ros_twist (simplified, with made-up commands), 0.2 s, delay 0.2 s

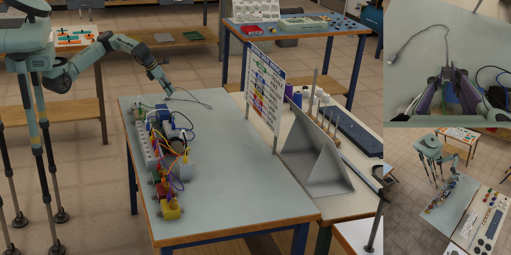R 778 -108 149, 53 -1 -85, 24 -96 17, 18. Base. Camera 552 -2125 1060, 15 86 -49, 99 -16 1

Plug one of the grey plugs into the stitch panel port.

twist: {linear: {x: -0.045, y: -0.087, z: 0.019}, angular: {x: 0.17, y: -0.62, z: -0.07}}
gripper: {position: 0.008}
cmd_vel: {linear: {x: 0.000, y: 0.000}, angular: {z: 0.00}}
